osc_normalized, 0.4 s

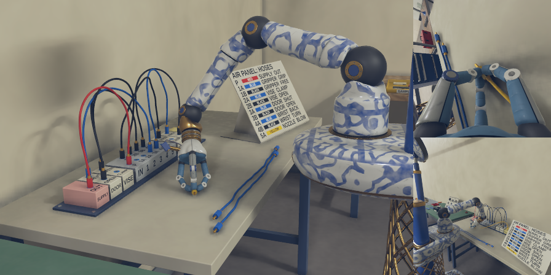R 508 64 15, -23 67 -70, 23 -67 -71, 4, tips 0 -8 143, 11 1 143, -11 2 143. Base. Camera 110 1279 530, 27 -92 -27, -96 -27 -3

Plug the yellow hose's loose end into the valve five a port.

[0.000, -0.004, 0.059, 0.000, 0.000, 0.000, 0.91, 0.000, 0.000, 0.000, 0.000, 0.000, 0.000, 0.000, 0.000, 0.000, 0.000, 0.000, 0.000]
